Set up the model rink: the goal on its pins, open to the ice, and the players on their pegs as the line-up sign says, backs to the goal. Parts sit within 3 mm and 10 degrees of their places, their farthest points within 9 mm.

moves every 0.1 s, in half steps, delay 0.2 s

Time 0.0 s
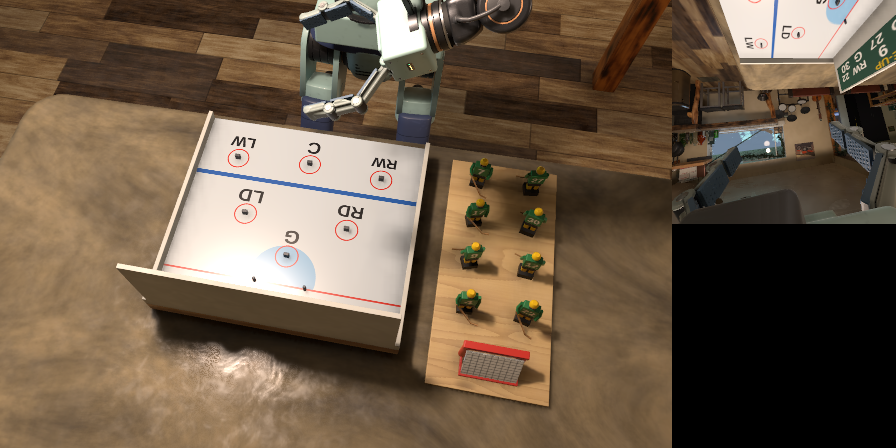C563 R486661395407538501504513401138e520593465

hold
R502500498
R504502492496500500500
R510508480490498500500
R518512468484496500500
R527518454478494498500e500510472
R535524444470494496500e498512464
R541530435464494494500e499514458
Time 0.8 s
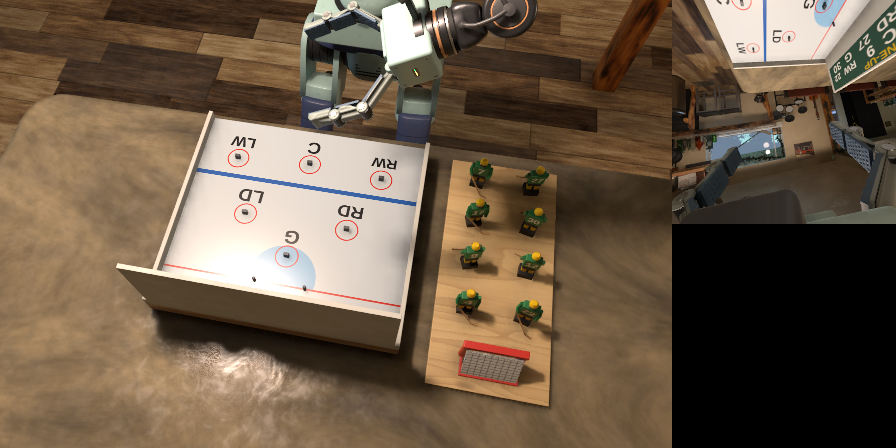C563 R489663389407538496506504400138e521595461

R553536425460492491500e499518452
R561544421458492485500e497524448
R567550417454494479500e493528446
R577556415448496471500e489530442
R585560415446498463500e485534442
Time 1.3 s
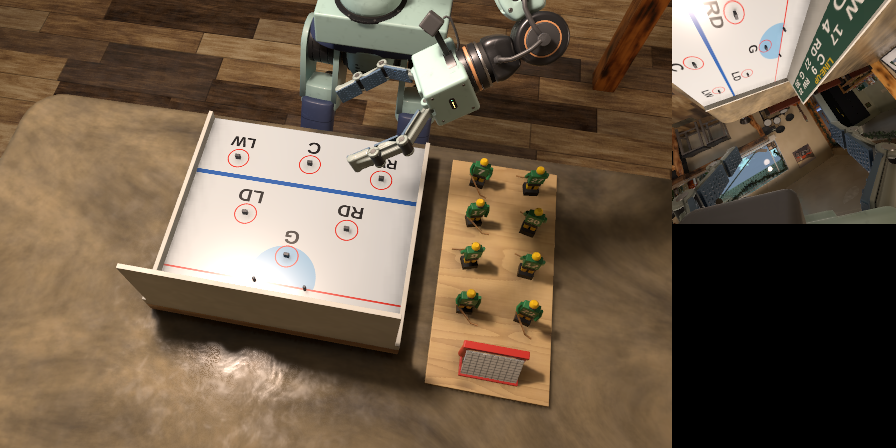C563 R503673370412541477509467406138e521601446

R591560417445500457500e481538442
R595558421447504449500e477542442
R597554425449510443500e473544444
R593546429451514437500e469546446
R589538433453518433500e463546450
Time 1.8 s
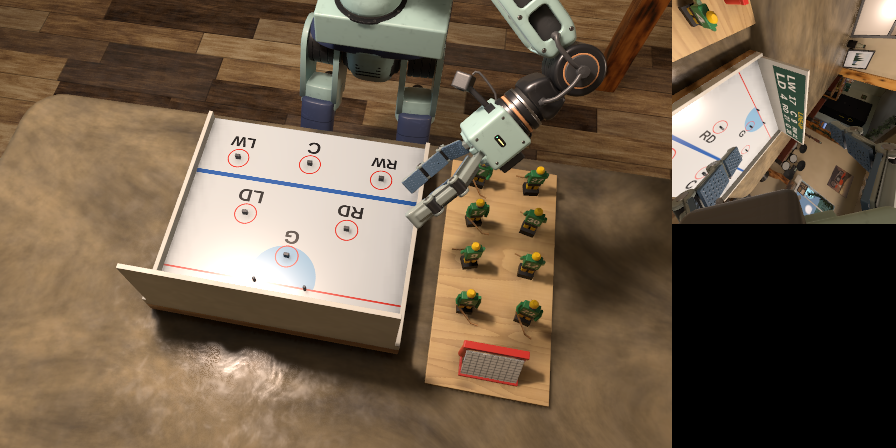C563 R528689348430556455484426434138e516613429

R581528437457522433500e463548456
R573518441461526433500e463550460
R563508443465530430500e460548465
R551500445469530432500e460546471
R539494449473530436500e462544475
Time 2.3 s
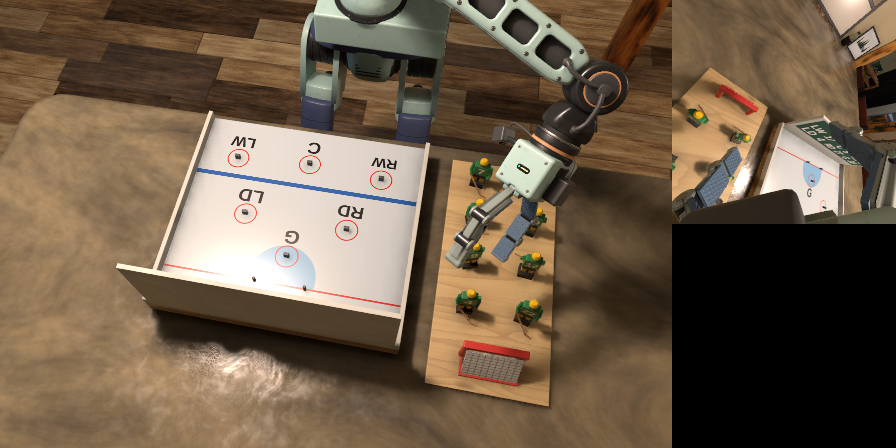C563 R550697331458570442428435475138e508626417

R529490456477530444500e466542478
R519488460481528450500e470536482
R514490466485524456500e472530488
R508490472490520464500e476526490
R504490478492514474500e482520494
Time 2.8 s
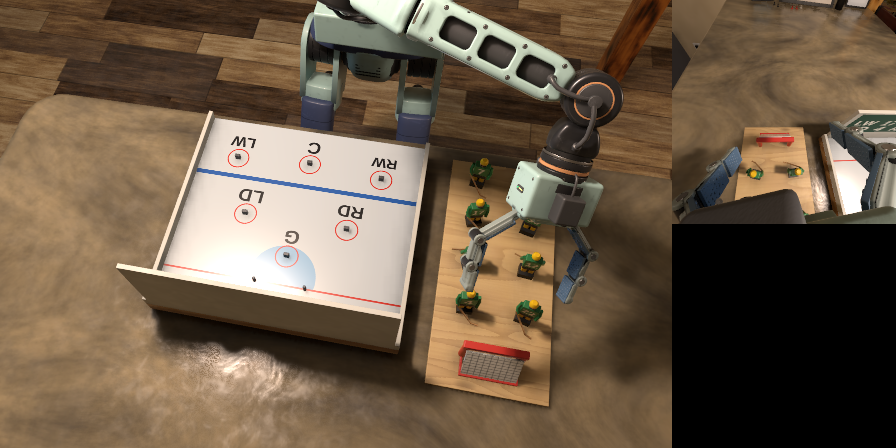C563 R558695318479573435402482510138e499637411

R500494486494508484500e488512496
R500498494498504492500
hold
hold
hold
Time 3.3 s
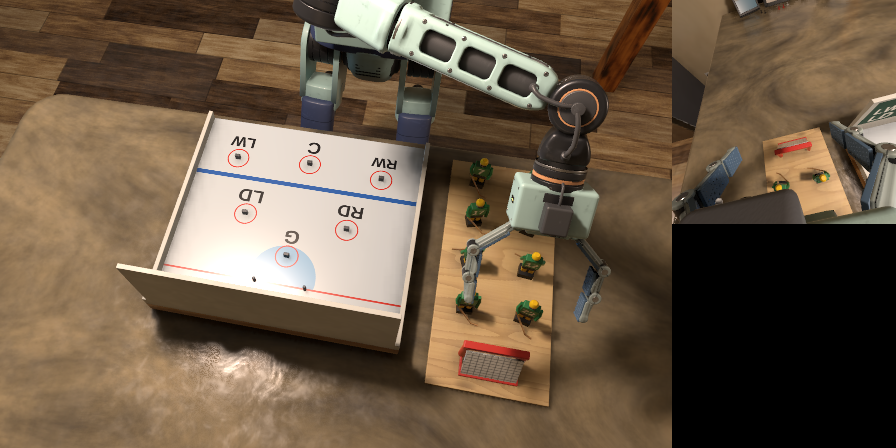C563 R559694314486573434402500521138e497640410

hold
R500512500500500500486
R498528500
R498548500
R498562502e494526490
R498568502498500500500e494530488
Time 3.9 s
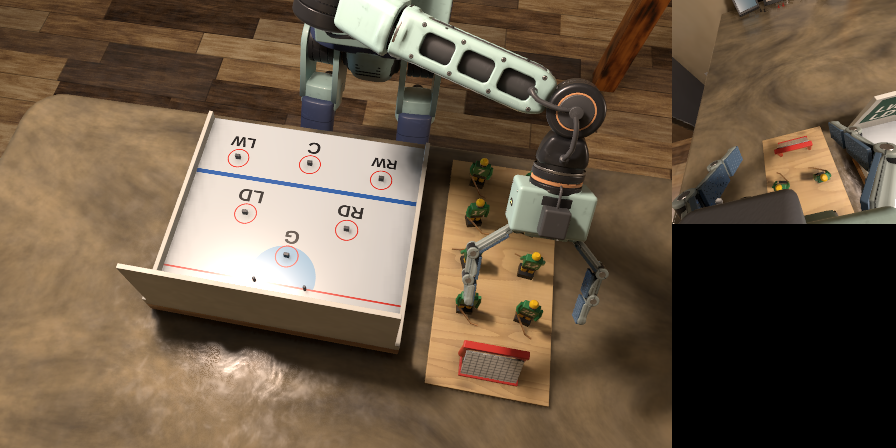C563 R559698314486573433402500521128e496642409

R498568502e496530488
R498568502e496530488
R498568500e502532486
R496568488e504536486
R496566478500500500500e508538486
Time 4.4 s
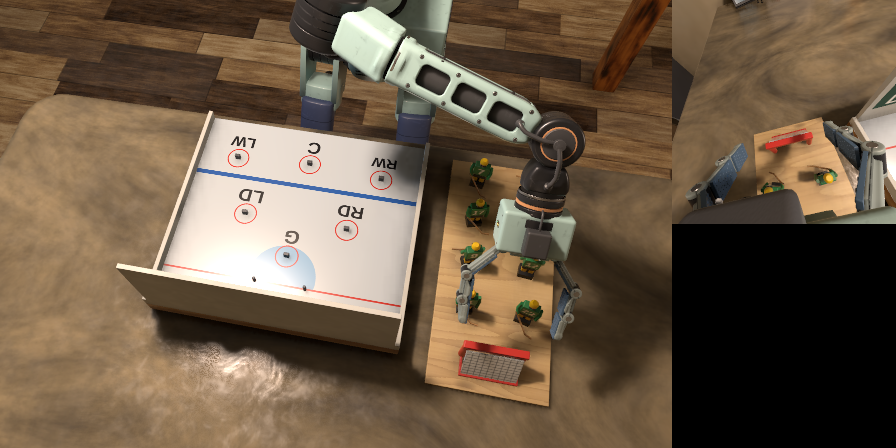C563 R558716314486573433402500521124e495651406

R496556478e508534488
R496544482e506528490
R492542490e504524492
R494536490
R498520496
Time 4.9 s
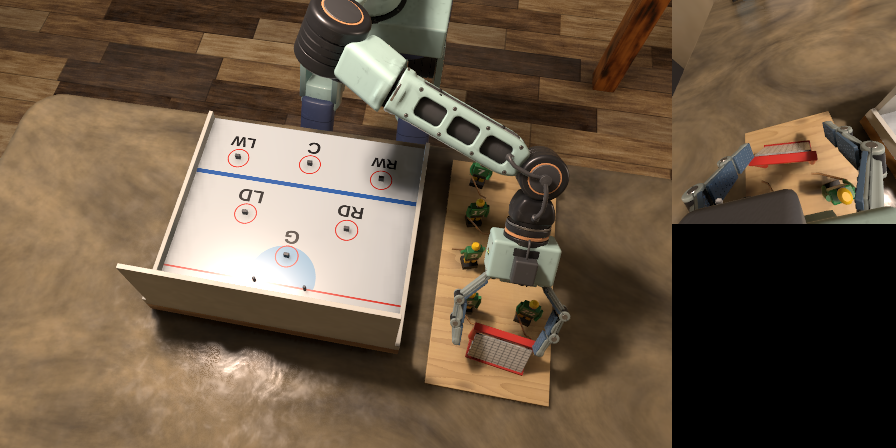C563 R557729309487572432402502521121e496658403

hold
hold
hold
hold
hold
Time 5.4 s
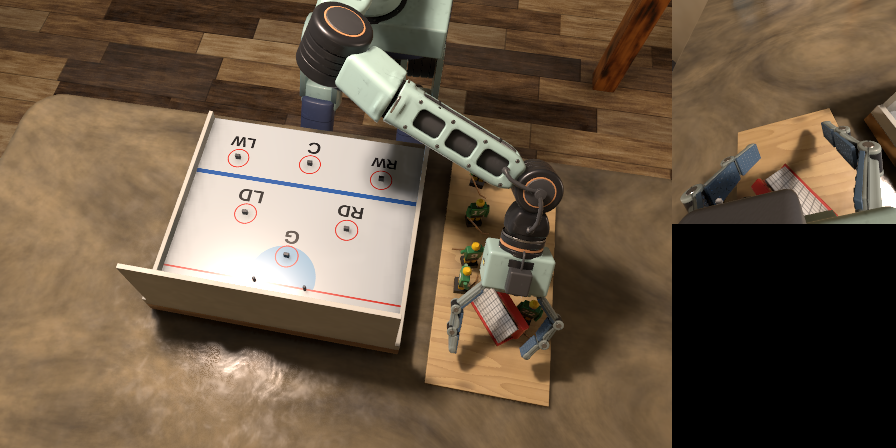C563 R557733309486573433402500521122e497660403

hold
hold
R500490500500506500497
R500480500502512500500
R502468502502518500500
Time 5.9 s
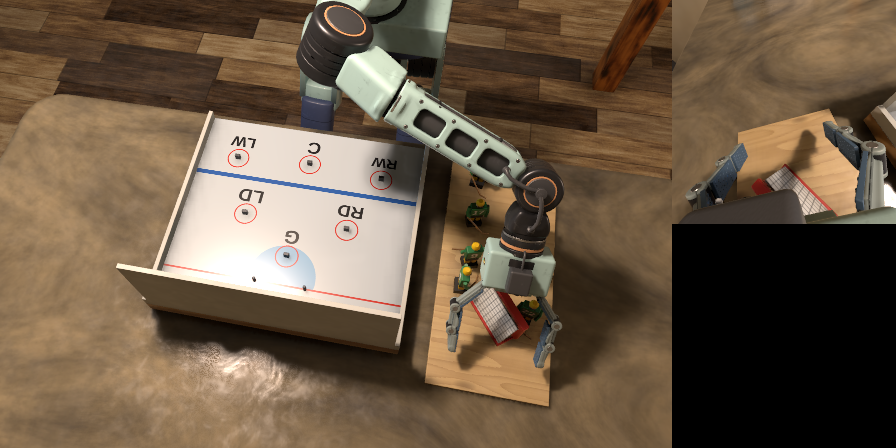C563 R557733309485573433402500522124e498659403

R502460504502526500500
R506454512502530500500
R510452520504532500500e550488499
R514456528504534500500e556492499
R520464536502534500500e560490501
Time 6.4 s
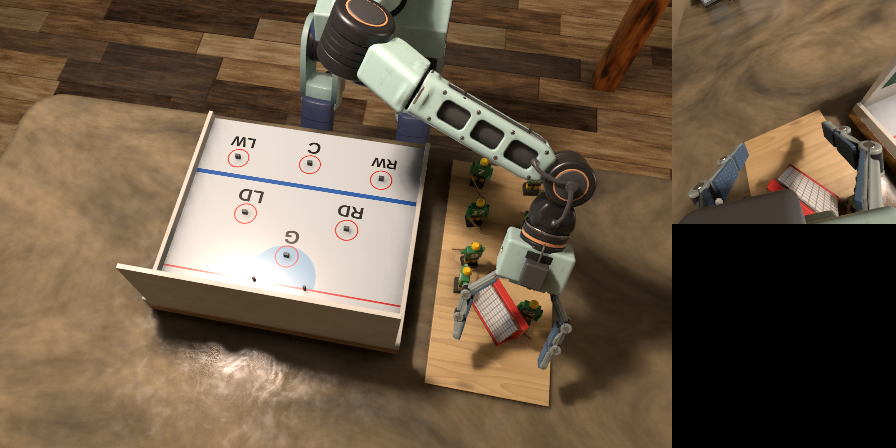C563 R558723310472574439409500542121e509655403

R525470542502534500500e560496501
R527478544502534498500
R527488546502534498500
R527494548502534500500
R525504544502534500500
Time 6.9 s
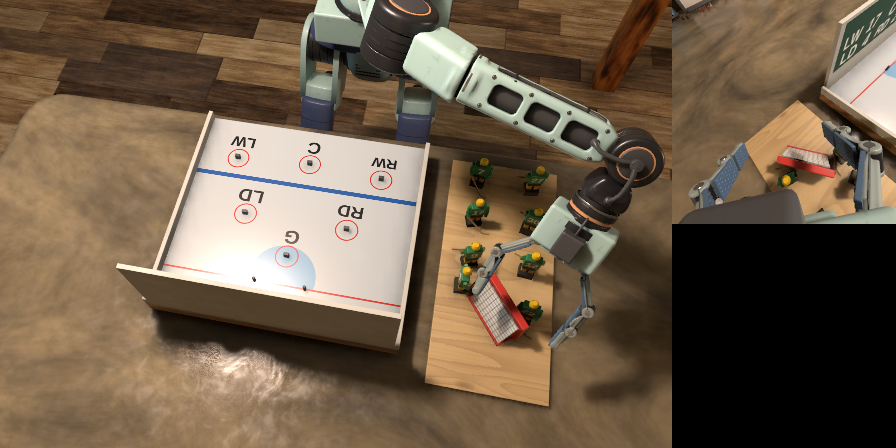C563 R564714321456576453428500569121e524654403

R520514534502534498500
R512522520502530498500e554518507
R504524510502526498500
R502516502500520498500
R500508500500512498500
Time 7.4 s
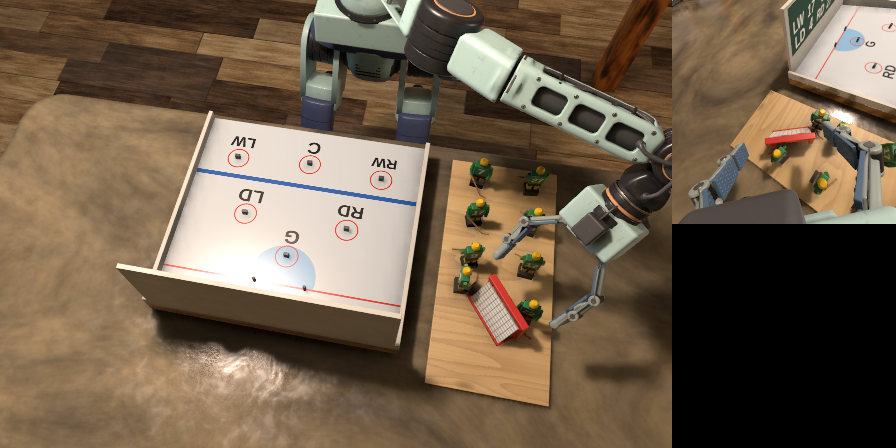C563 R569717330445578470452500588121e539659405

R500504500500506500500
hold
R500500500
hold
R498502500
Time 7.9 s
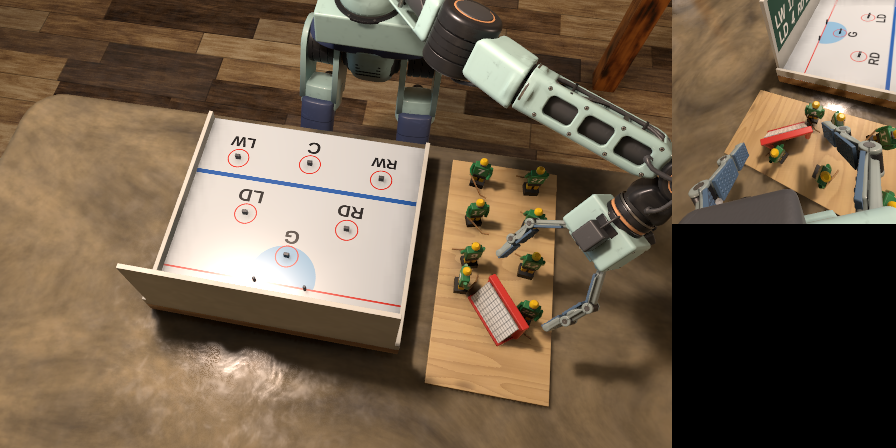C563 R569719331443578475460500592121e543661406

R496514498
R490530496
R486542494
R484546492500500498500
R488542494
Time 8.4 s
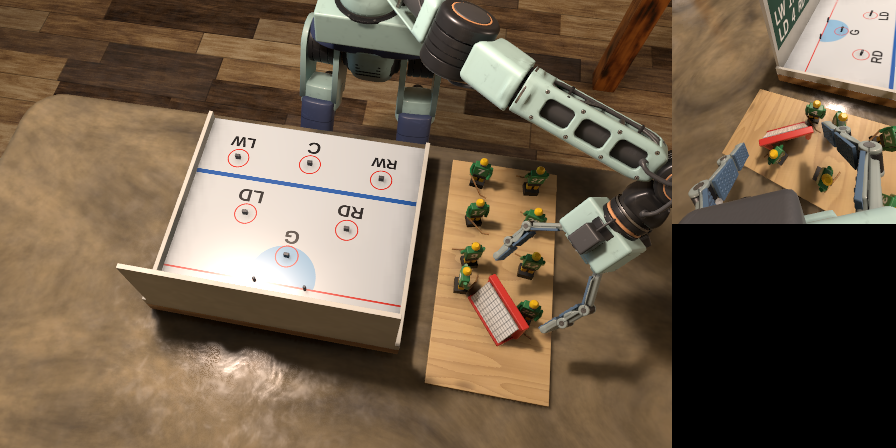C563 R568723330443578475460500592121e541663404

R488536496
R492526496
R496516498
hold
R500502500
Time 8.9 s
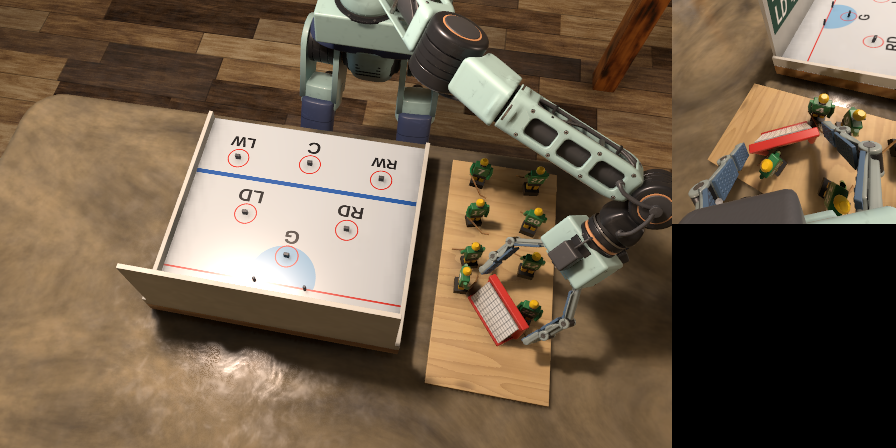C563 R565733329444579475460501592121e538666403

hold
hold
R500498500500500500460
R500498500500500500460
R500500500500500500460
R500500500500500500460
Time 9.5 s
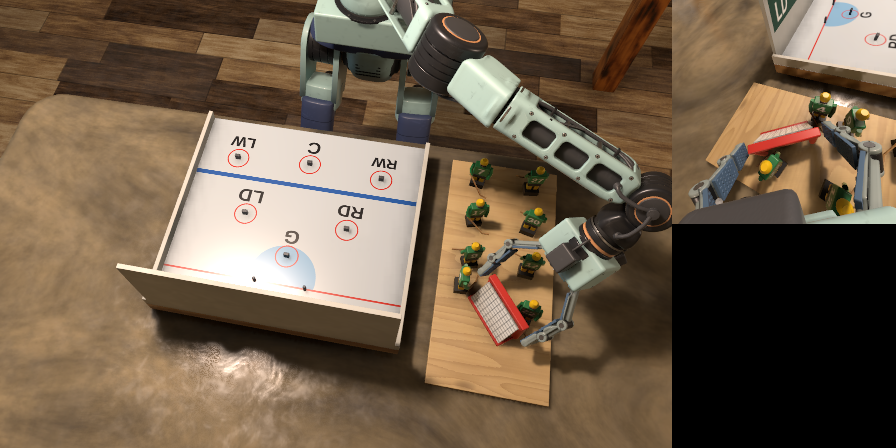C563 R565733329444579475460501592115e538666403

R500500500500500500490
R500502500500500500490
R500498500500500500490
R500486496
R498466492500498500500e500492500
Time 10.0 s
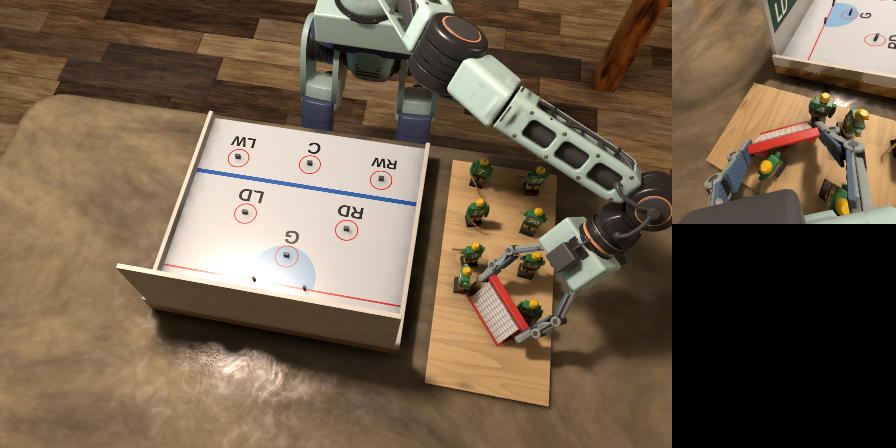C563 R565733329444579475460501592102e538666403

R492442488500494500500
R482424486500492500500
R464414490500486500500
R444416497500480500500e414432503
R422432505500478500500e386434509
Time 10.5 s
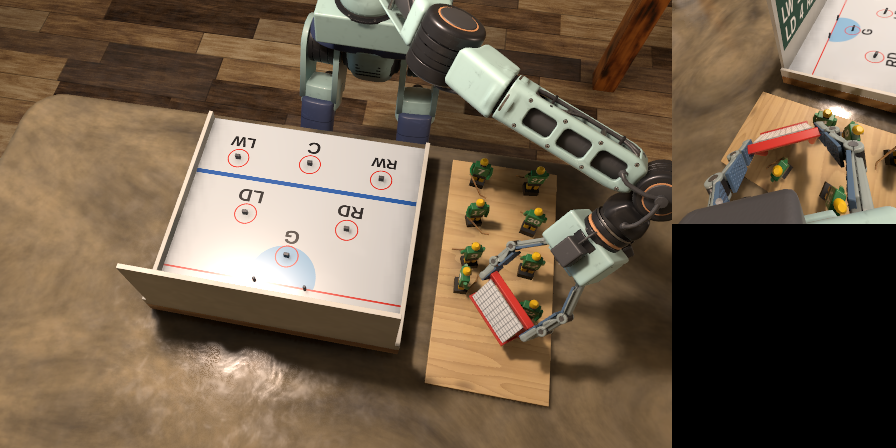C563 R562719326445579472455501589102e532657404

R408448515502476500500e370436520
R402468523502476500500e368444530
R400482527502476500500e371452542
R398494529502474500500e375462550
R398500531502474500500e381470558
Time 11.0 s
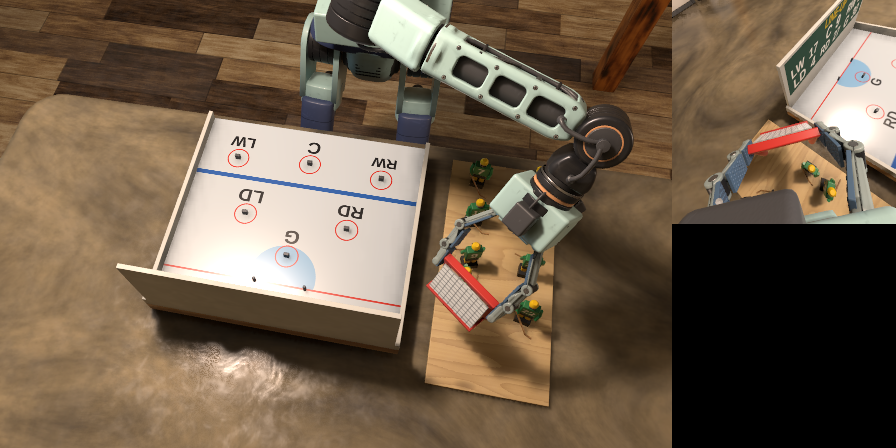C563 R539705329453578459435501576102e497640410

R398504531502474500500e385476566
R398506533502476500500e391484573
R400508533502476500500e397490579
R398510533502474500500e401496587
R398510531500474500500e407504593
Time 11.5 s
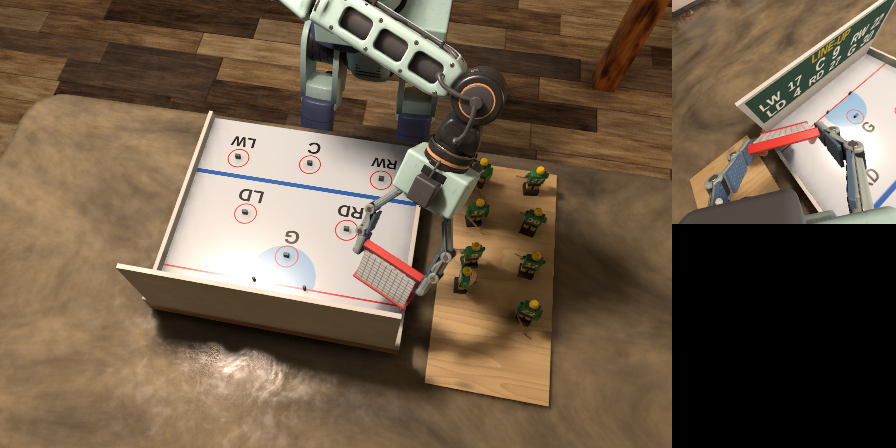C563 R511705338465579449418500558102e465634430

R400510529500476500500e415514597
R400518525500476500500e423524593
R400526515500476502500e433532585
R416536499500478500500e449540561
R438544487500480500500e464544532
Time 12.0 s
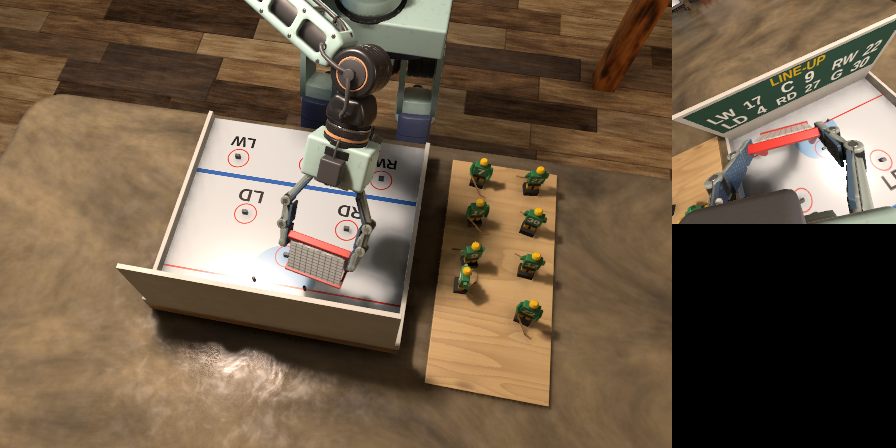C563 R483709346478579442406500535102e442638455

R464544478500486502500e478538506
R482536476500490502500
R494524482
R498514490
R500506496
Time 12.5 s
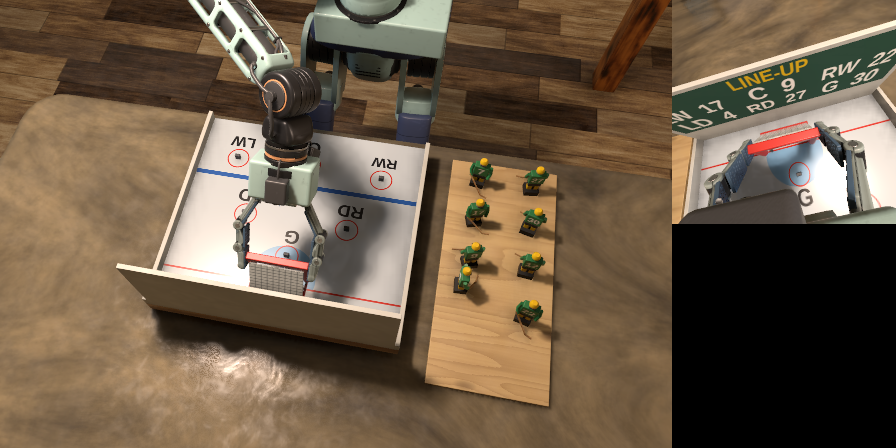C563 R470720341486579440402499521102e436648457

hold
hold
R496506502
R494514504
R494514504
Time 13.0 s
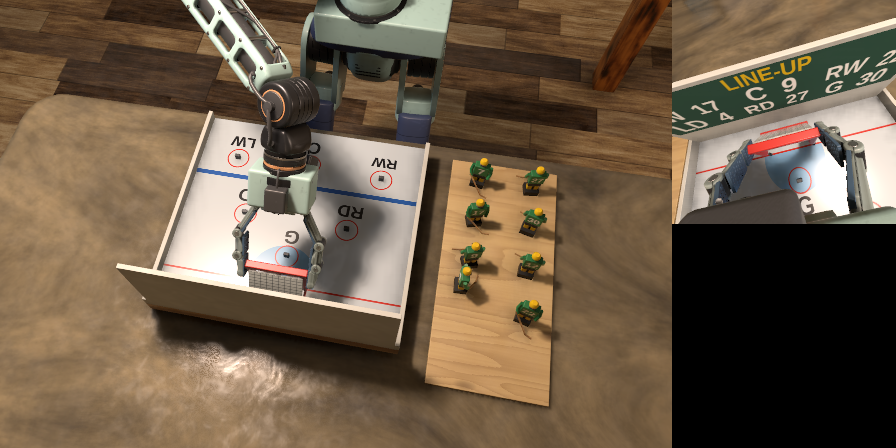C563 R470721341486579440402499521102e436648457

R496512504
R498514502500500498500
R500518500
R500520500
R500522500
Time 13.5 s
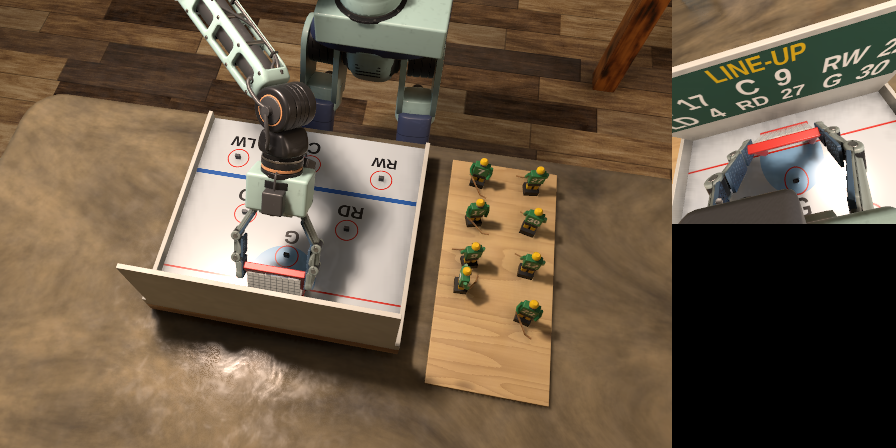C563 R469725341487579440402500521102e436650457

R500518500
R500514500
R500506500
R500500500
R500498500
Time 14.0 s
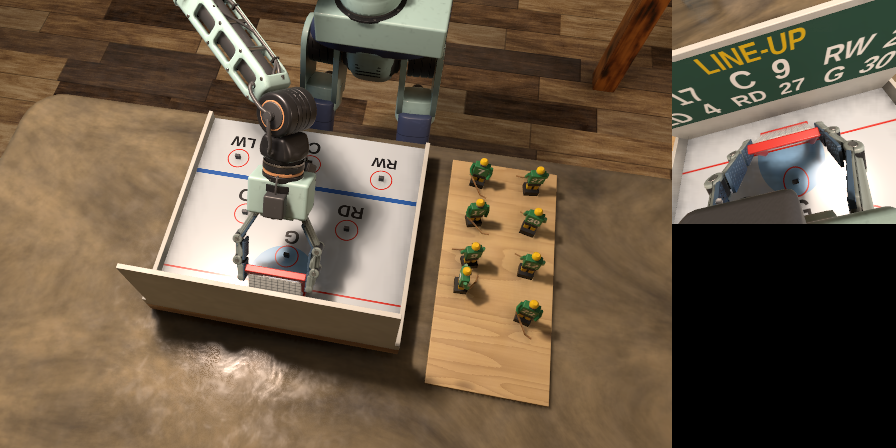C563 R469728341487578439402500521102e435651457

hold
hold
R500498500500500500522
hold
hold
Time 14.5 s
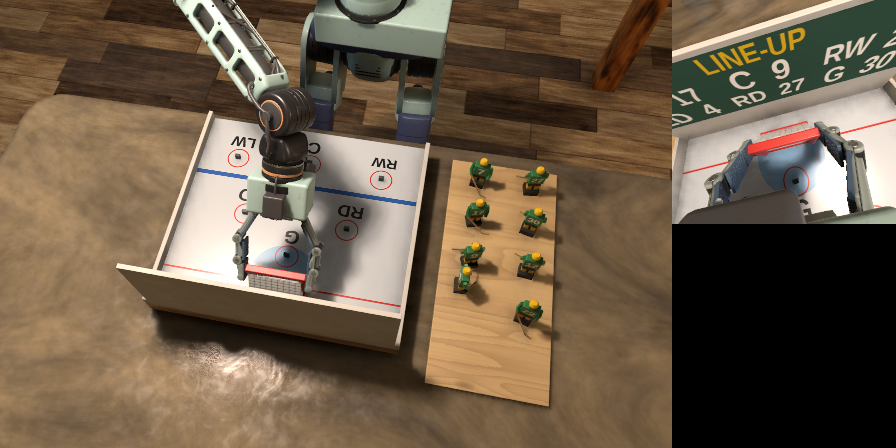C563 R469728341487579439402500521103e435651457

hold
hold
hold
R500494502
R500480504e500494506
R502458510e502482514
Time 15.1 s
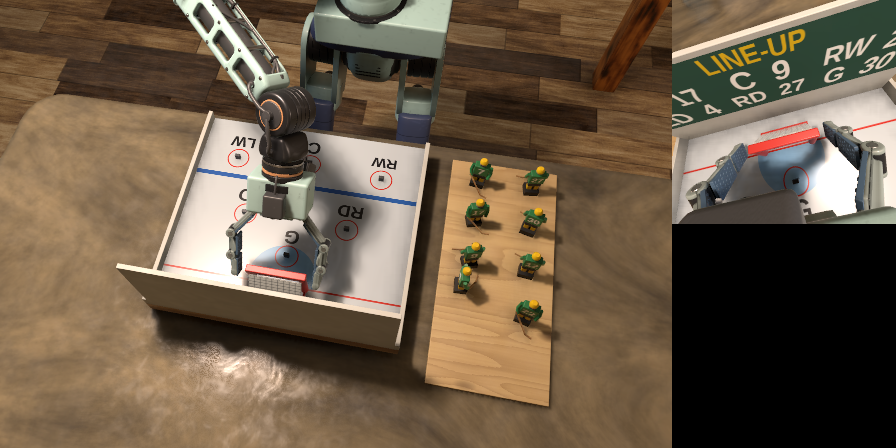C563 R469727341487579439402500521124e435651457

R504436514e506466522
R504426516e510458524
R502424516e510460524
R502442512e508472518
R500474506e504488508
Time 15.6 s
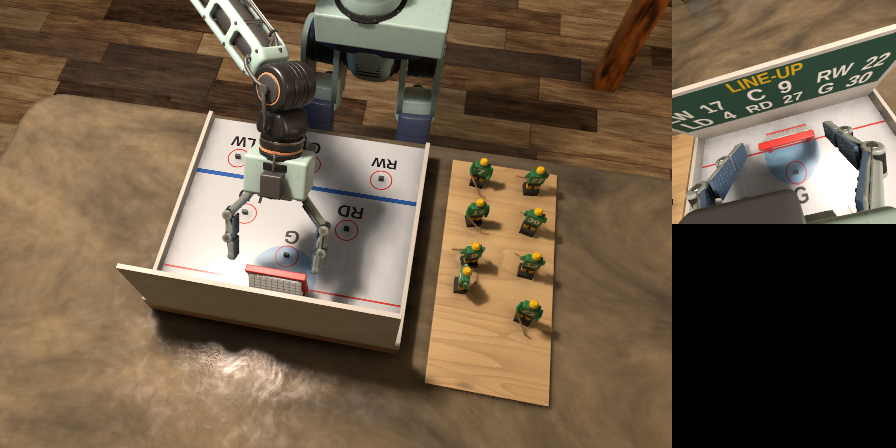C563 R470712345487578439402500521124e437642463

Re502498500
hold
hold
R516500500500500500460
R534498500502500500460
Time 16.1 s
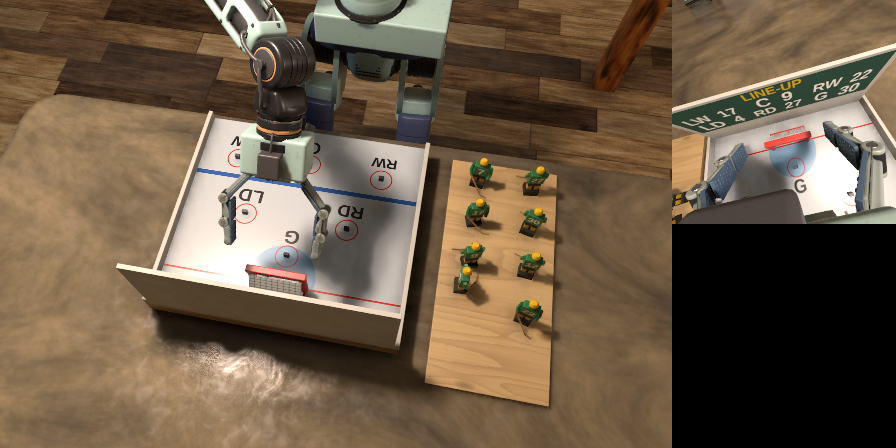C563 R470707346487579440402500521124e437640465

R554498499502500500460e516490472
R570498501504498500460e520488464
R584500501504498500460e527484456
R594500501504498500460e533482450
R598504501506498500464e537486444
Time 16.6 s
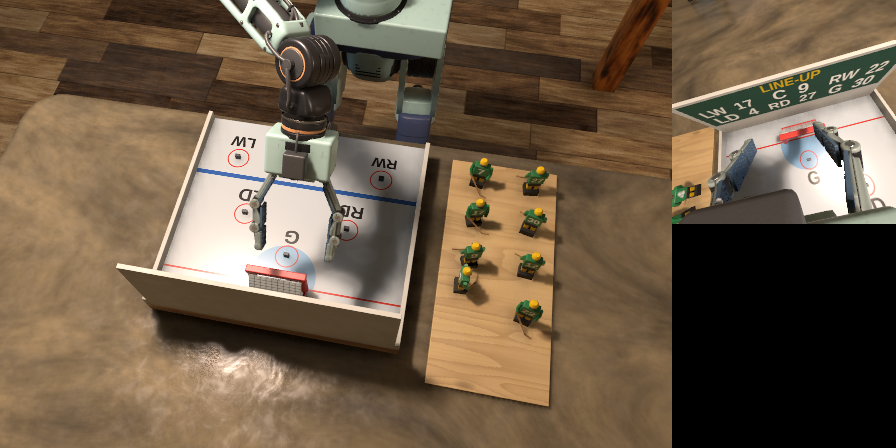C563 R483706346488580441402500520084e442637456

R598506503506498498500e541488441
R598508501504498498500e543490443
R596508501504498500500e547494441
R596512501504498500500e549498441
R596516501504498498500e551500441
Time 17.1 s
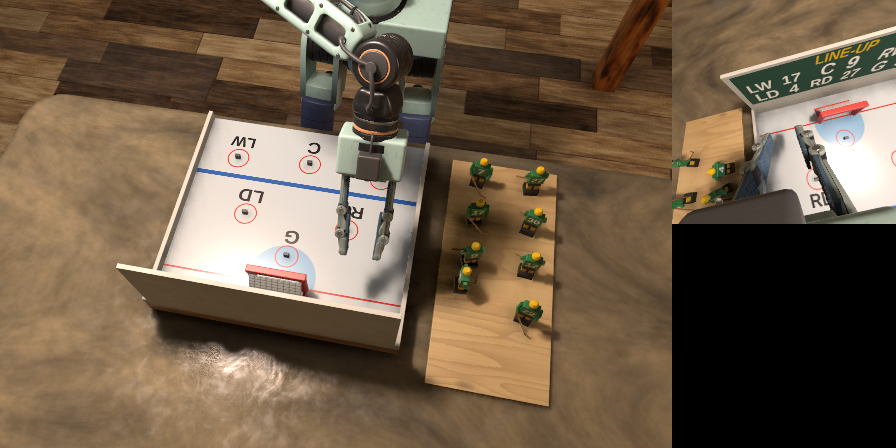C563 R510707346489582444402500519040e455634440

R596518501506496498500e555502443
R594518503e557506445
R584518501504498498500e553510451
R572518501504498498500e547510459
R556516501e538510468
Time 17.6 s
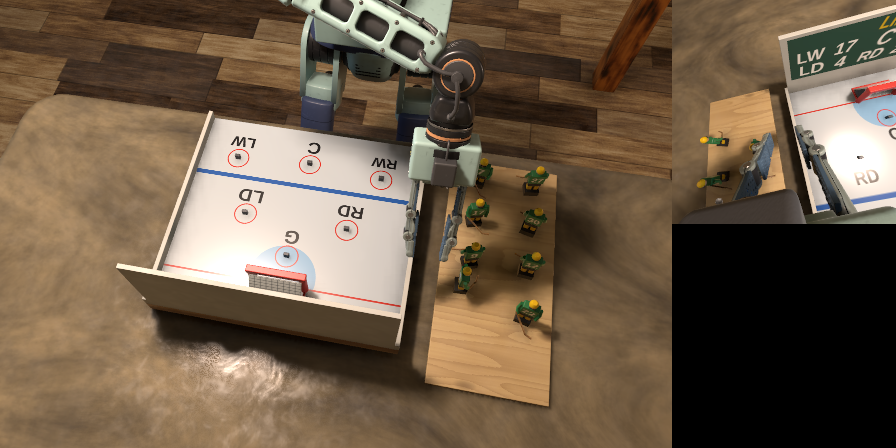C563 R536712347491585448401500517040e470635425

R544510501
R526506500
R514504500
R506502500
R502500500
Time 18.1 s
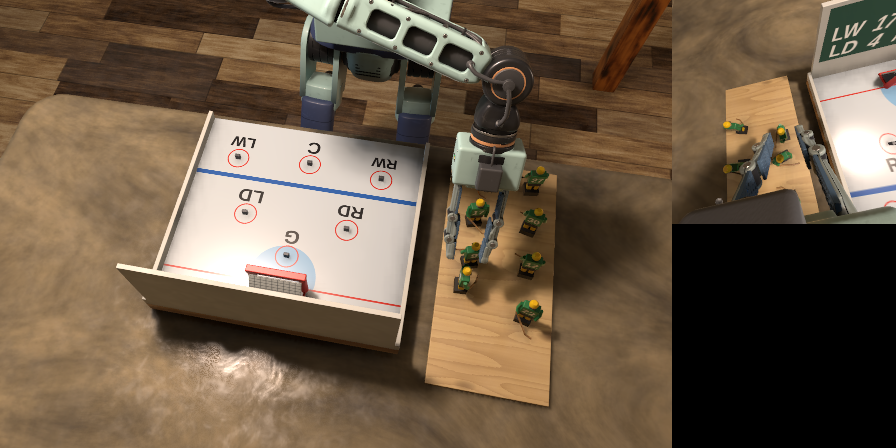C563 R549715347491585449401500517040e478636419

hold
hold
R500514496
R502528494
R502540490
R500544486500498500500e498530484
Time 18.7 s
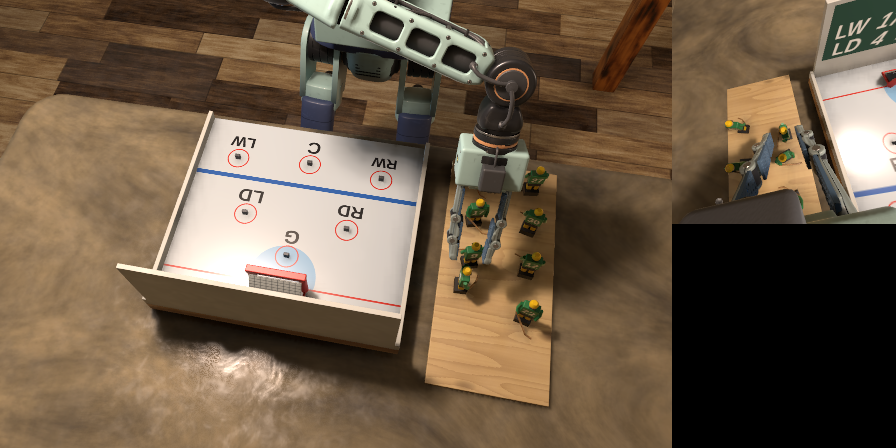C563 R549717346491585449401500516040e478637418

R498540486
R498534490
R500524494
R500514496500500498500
R498506498
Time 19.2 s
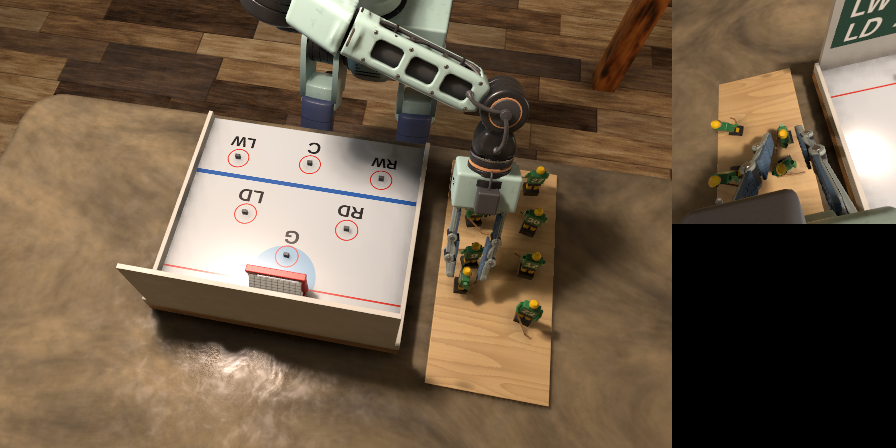C563 R549728343492586449401500516040e479643415

R498502500
hold
hold
R500500500500500500460
hold
hold
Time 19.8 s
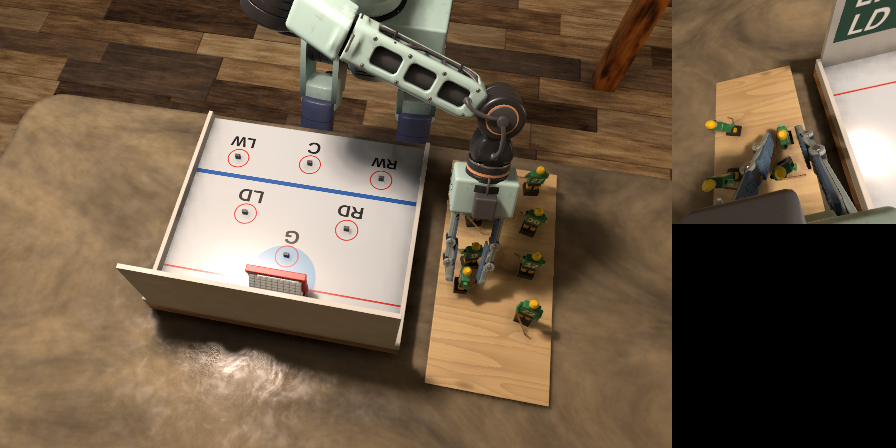C563 R549729343492586449401501516040e479644415

hold
hold
hold
hold
hold
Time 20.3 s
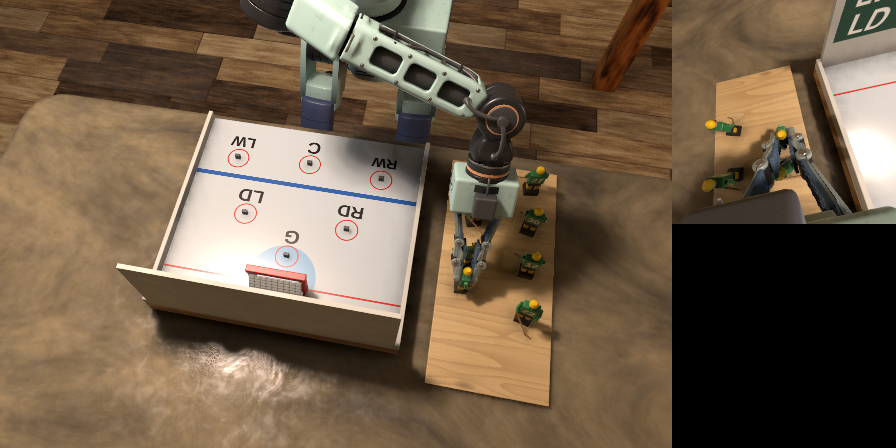C563 R549729343492586449401501516013e479644415

R500490500500496500500
R500474500500490500500
R494452502500482500500
R488432504500476500500e460476537
R468424510500470500500e441480551
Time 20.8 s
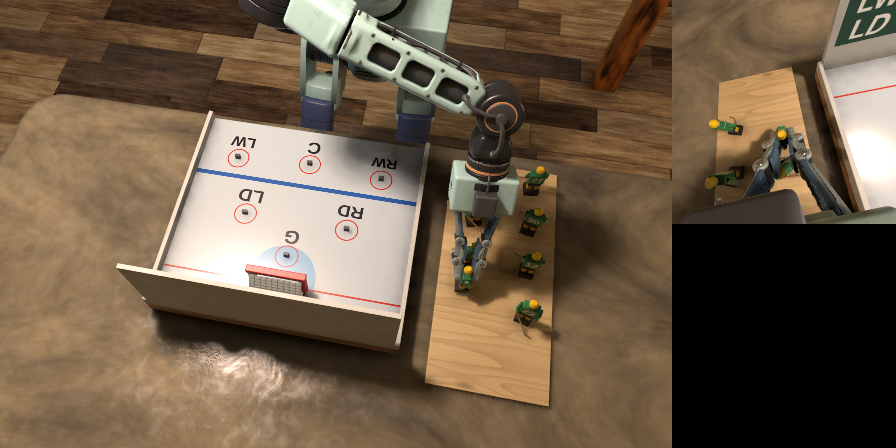C563 R549725343495586448401500510013e476641418

R444426519500464500500e419484569
R420438527500462500500e403498583
R408458533500462500500e401518589
R400476533502462500500e403534591
R398488535502462500500e411552587
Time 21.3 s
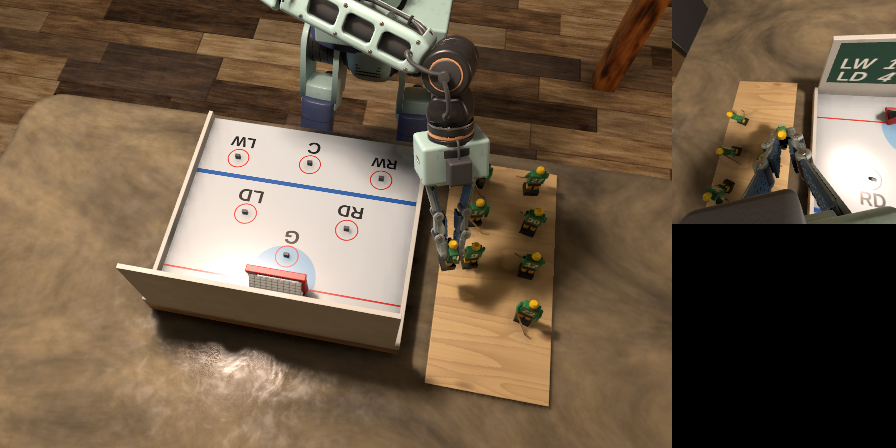C563 R534707348511585449402500479013e453639437

R396496535502460500500e421564583
R396500537500460500500e433568579
R396500535500462500500e445570573
R396502535500462500500e461566559
R394504535502460502500e469562552
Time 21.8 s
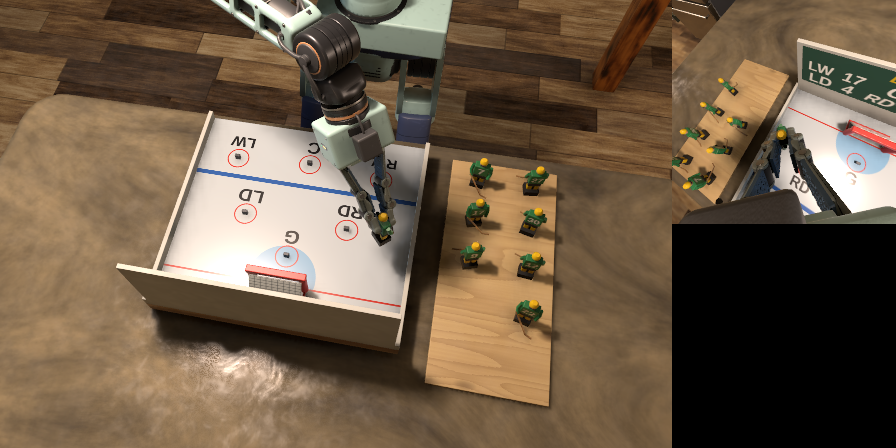C563 R506704358529585457417500445013e433656460

R396502535502462502500e479552540
R398502535502462502500e486542528
R394504537502460502500e490536522
R394506535500460502500e494530512
R398510535502462502500e498520500
